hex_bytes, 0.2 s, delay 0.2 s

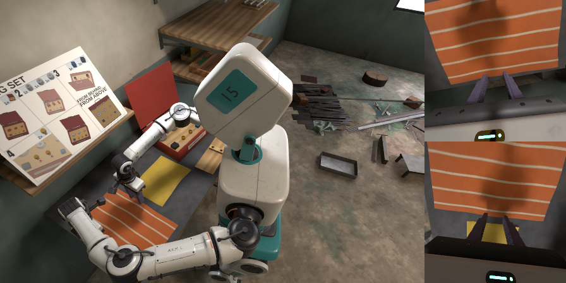R -319 975 533, 0 100 0, -86 1 52, 45. L -431 975 348, 1 100 0, 86 -1 -52, 45. Base. Camera 1039, 2 74 68, 100 -3 0

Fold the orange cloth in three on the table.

8058AA8288008007E5A597F5761828800800800A64800800800
